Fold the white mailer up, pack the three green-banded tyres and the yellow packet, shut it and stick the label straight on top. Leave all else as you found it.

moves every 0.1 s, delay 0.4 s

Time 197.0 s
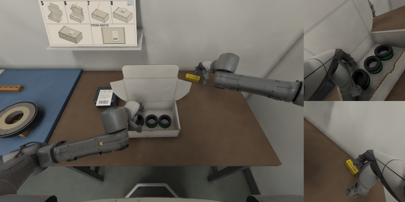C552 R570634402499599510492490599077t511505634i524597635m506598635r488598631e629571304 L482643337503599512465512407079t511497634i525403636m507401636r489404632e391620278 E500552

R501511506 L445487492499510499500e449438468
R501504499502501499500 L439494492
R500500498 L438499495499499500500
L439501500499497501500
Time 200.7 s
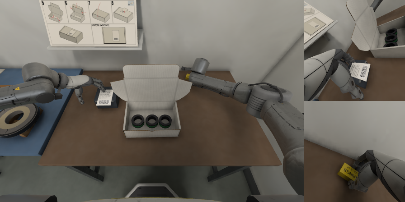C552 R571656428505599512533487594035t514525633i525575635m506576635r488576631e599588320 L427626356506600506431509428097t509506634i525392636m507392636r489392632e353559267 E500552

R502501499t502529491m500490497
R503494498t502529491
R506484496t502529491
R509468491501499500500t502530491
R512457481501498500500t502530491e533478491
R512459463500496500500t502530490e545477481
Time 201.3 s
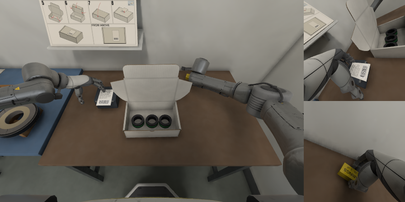C552 R571656428504599513532487594034t514525634i525575635m507576635r488576631e599588320 L427626356506600506431509428097t509506634i525392636m507392636r489392632e353559267 E500552

R510469447499493500500t502530490e551481469
R507478436499490500500t502530490e551484462
R504481433499488501500t502530490e547482460
R500485432499485501500t502530491e542481459
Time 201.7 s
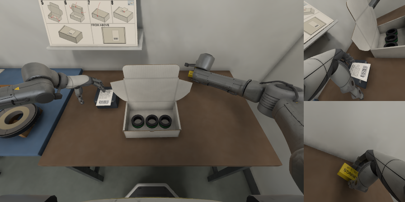C552 R574645424505599514531485594034t514525634i525575635m507575635r488576631e609583316 L427626355506600506431509428097t509506634i525392636m507392636r489392632e353559266 E500552

R496487431498481500500t502530491e538479458
R491489431498477500500t502530490e533477459
R487491432498474500500t502530490m499491497e529474460
R483493433499473501500t502530490e524474462
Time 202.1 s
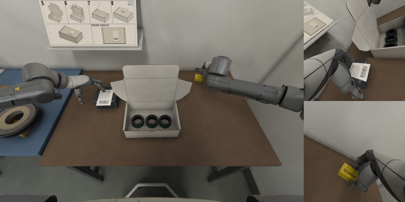C552 R577635400503599515519485597034t514525634i525575635m507575635r488576631e630576302 L427626355506600506431509428097t509506634i525392636m507392636r489392632e352559267 E500552

R478494434498474501500t502530490
R467495441498478501500t502530490m500491497
R455495450499483501500t502530491
R443498465t502530491
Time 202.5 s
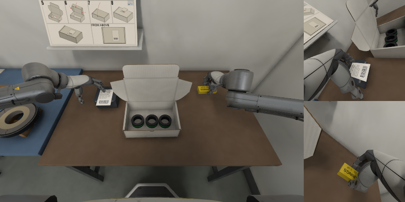C552 R575630376500599515493485599034t514525634i525575635m507575635r488576631e646566284 L427626356506600506431509428097t509506634i525392636m507392636r489392632e352559267 E500552

R435499479499498500500t502530490e472540542
R431500488499503500500t502530490e458548554
R430500492499506500500t502530490e446550557
R430500493500507500500t502530490e435548556
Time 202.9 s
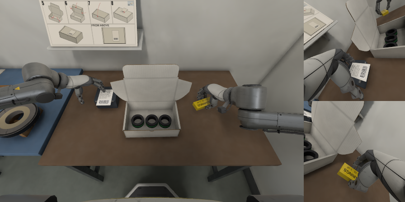C552 R561628348494599514458485590034t514525634i524575635m506575635r488576631e650563276 L427626356506600506431509428097t509506634i525392636m507392636r489392632e352559268 E500552

R433502493500507500500t502530490e430542549
R448515494500508500500t502530490e439539530
R466530496500509500500t502530490e455537510
R484538497501509500500t502530490r501495499e474531496
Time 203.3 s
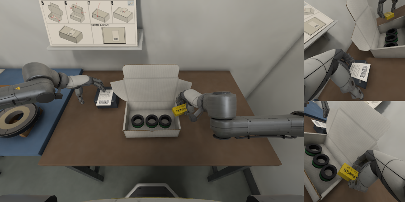C552 R533629341495599513461486591034t514525634i524575635m506575635r488576631e634582294 L427626356506600506431509428097t509506634i525392636m507392636r489392632e353559267 E500552

R496536498501507500500t502530490
R501527499t502530490
R501517499500501501500t502530490
R501508499t502530490
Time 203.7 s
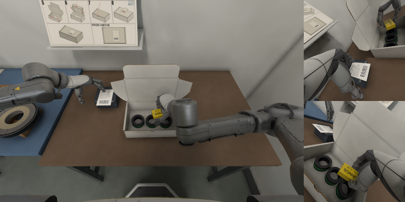C552 R512635338497599513472487595034t514525634i525575635m506575635r488576631e610599307 L427626356506600506431509428097t509506634i525392636m507392636r489392632e353559267 E500552

Rt502530490
Rt502529491
Rt502529491
Rt501523494i499487497m500493498r500496499
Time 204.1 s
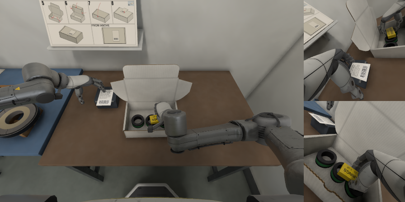C552 R510648338497599513478486597034t514525634i525575635m506575635r489576631e606607303 L427626356506600506431509428097t509506634i525392636m507392636r489392632e353559267 E500552

Rt500508498i500496499m500498499r500499500
Rt500499500i500501500m500501500r500501500
hold
Ri500501500m500501500r500501500
Rt500499500m500501500r500501500
Rt500498500i500503500m500503500r500503500
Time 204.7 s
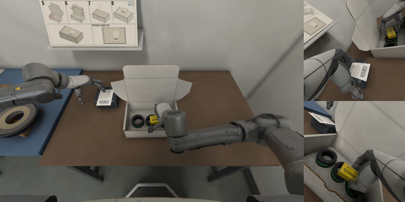C552 R510648339497599513478486597036t514524633i525576635m506576635r489576632e606607303 L427626356506600506431509428097t509506634i525392636m507392636r489392632e353559267 E500552

Rt499494500i500506500m500506500r500506500
Rt499492500i500509500m500509500r500509500
Rt498491500i500510500m500510500r500510500
Rt498491500i500510500m500510500r500511500
Rt498490500i500510500m500510500r500510500 L501499499
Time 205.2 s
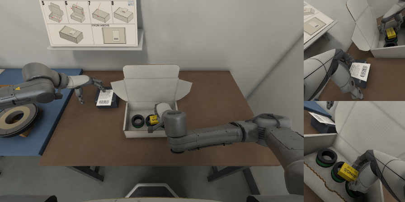C552 R510648338497599513478486597039t514522634i525578636m506578635r489578632e606607303 L427626356506600506431509428097t509506634i525392636m507392636r489392632e353559267 E500552

Ri500507500m500507500r500507500
hold
hold
hold
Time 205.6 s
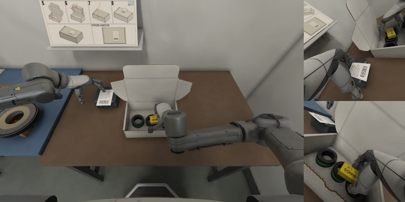C552 R510648338497599514478486597063t512512634i525590636m506590635r489591632e606607303 L427626356506600506431509428097t509506634i525392636m507392636r489392632e353559267 E500552

R501499499
R501498499
R501497499
R501490499500498500500
R501481499500494500500
R501472497500483500500e519470511
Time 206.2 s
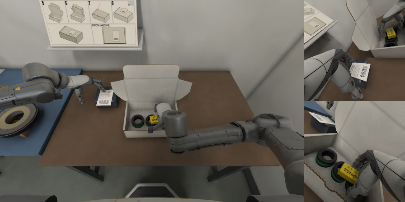C552 R510648338497599514478486597076t511505634i525597636m506597635r489598632e606607303 L427626356506600506431509428097t509506634i525392636m507392636r489392632e353559267 E500552

R502468496500471500500e533453511
R506465496500463500500
R513466496499463500500
R533473495499473501500
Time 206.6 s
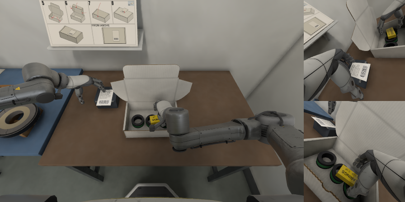C552 R510643338496599513472486595076t511505634i525597636m506597635r489598632e607605304 L427626356506600506431509428097t509506634i525392636m507392636r489392632e353559267 E500552

R553482496498484501500
R565492496498494500500e552449454
R569498496499501500500e544455449
R569501497499504499500e536460448
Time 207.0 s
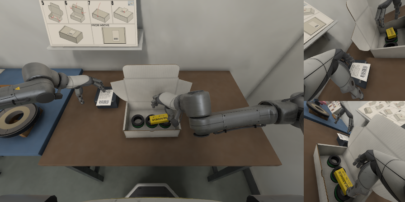C552 R513629337492599511430487570076t511505634i525597636m506597635r489598632e622582307 L427626356506600506431509428097t509506634i525392636m507392636r489392632e353559267 E500552

R568501500498504499500
R564500512498504499500
R558499525498503499500
R547498540
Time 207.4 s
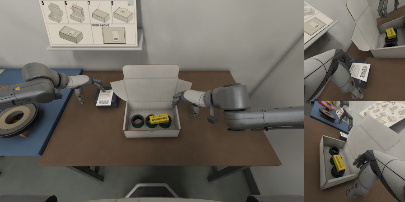C552 R536626336491599509425487564077t511504634i525597636m506597635r489598632e643562290 L427626356506600507431509428097t509506634i525392636m507392636r489392632e353559267 E500552

R535497547499501499500
R522497539
R513497524
R507497510
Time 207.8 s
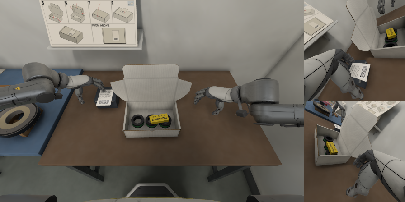C552 R566626344492599507428490569077t511504634i525597636m506597635r489598632e652546274 L427626356506600507431509428097t509506634i525392636m507392636r489392632e352559268 E500552

hold
R500499499
R499500499500500499500
hold
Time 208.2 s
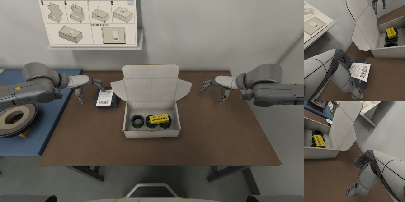C552 R574626358493600506428491569077t511504634i525597636m506597635r489598632e649539279 L427626356506600506431509428097t509506634i525392636m507392636r489392632e353559267 E500552

R500499499
hold
hold
hold
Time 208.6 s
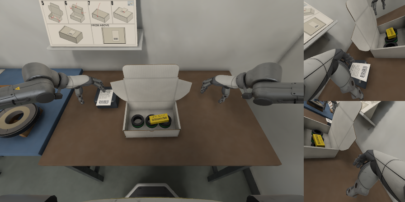C552 R574626359494600506428491569077t511504634i525597636m506597635r489598632e649539280 L427626356506600506431509428097t509506634i525392636m507392636r489392632e353559267 E500552

hold
R499500499
hold
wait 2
R500498499 L500497499
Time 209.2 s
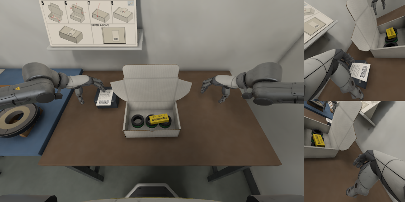C552 R574626359494600506428492569077t511504634i525597636m506597635r489598632e649539279 L427626356506600506431509428097t509506634i525392636m507392636r489392632e353559267 E500552

R500493499e499492503 L500492499e501492503
R500485499e499484503 L500485499e501485503
R500477499e499478502 L500478499e501480502
R500473498e499476501 L500473498e501477502
R500473499e499476502 L500473499e500476502
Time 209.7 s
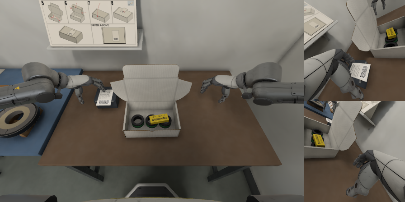C552 R574625359494600506428492569077t511504634i525597636m506597635r489598632e649539280 L427625356506600506431509428097t509506634i525392636m507392636r489392632e353559267 E500552

R500477499e499479502 L500477499e501479502
R500478499e499479502 L500478499e501480502
R499479499e499479502 L500478499e501481502
R499483499e499483503 L500482499e501484502
